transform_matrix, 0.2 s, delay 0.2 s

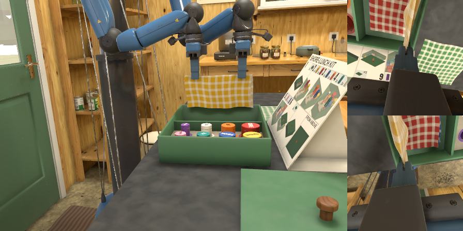R 369 79 203, 0 0 -100, 65 -76 0, 2. L 498 192 203, -1 0 -100, -65 76 0, 2. Base. Camera 1189 -650 357, -77 58 -27, 61 79 -5
right matrix: 0.760 0.650 0.000 0.369 0.650 -0.760 0.001 0.079 0.001 -0.001 -1.000 0.203; gripper: 0.002
left matrix: -0.757 -0.653 -0.009 0.498 -0.653 0.757 -0.003 0.192 0.008 0.004 -1.000 0.203; gripper: 0.002
base: 0.000 0.000 0.000

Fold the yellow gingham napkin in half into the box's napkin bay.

right matrix: 0.760 0.650 0.000 0.367 0.650 -0.760 0.001 0.082 0.001 -0.001 -1.000 0.187; gripper: 0.003
left matrix: -0.757 -0.653 -0.008 0.496 -0.653 0.757 -0.002 0.195 0.008 0.004 -1.000 0.187; gripper: 0.003
base: 0.000 0.000 -0.001
